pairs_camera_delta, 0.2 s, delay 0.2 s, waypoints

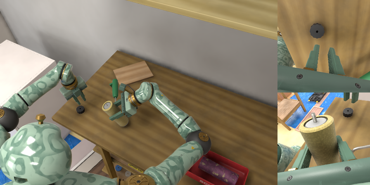R -121 91 1104, -79 46 41, -9 -75 66, 52. L -282 38 1181, 18 61 77, 77 -58 28, 21. Base. Camera 1778, -6 -65 -76

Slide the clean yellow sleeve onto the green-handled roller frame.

R: position x=-15 y=+8 z=+10 rotation rx=+0.9 ry=+6.2 rz=-5.3 grip=-10 | L: position x=-23 y=+5 z=+16 rotation rx=-3.6 ry=-16.6 rz=-8.8 | base forward=+0 left=+0 turn_left=+0.0
